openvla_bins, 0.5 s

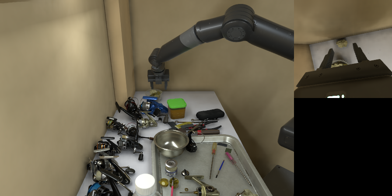R 67 -60 1271, 7 59 80, 100 -3 -7, 62. Camera 1295, -5 -90 -43

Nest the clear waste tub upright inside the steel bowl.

129 139 142 128 128 128 144
